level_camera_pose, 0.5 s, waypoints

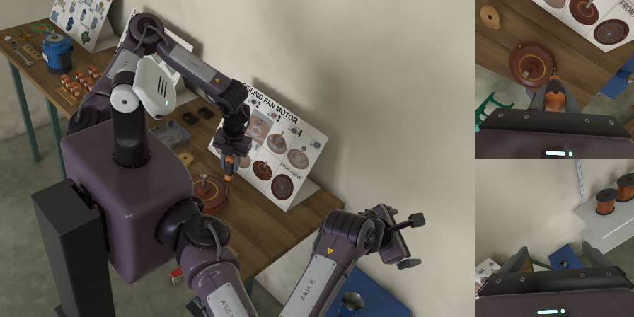R 448 840 702, 68 57 46, 32 33 -89, 110. L 66 1059 1136, -1 100 -2, 93 0 -38, 31. Base. Camera 1266, 6 67 74, 100 -9 0
R612710426568557546532533411110 L517765534499600498593500462031 B500500500

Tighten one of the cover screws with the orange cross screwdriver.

L516766535498600499512499401022
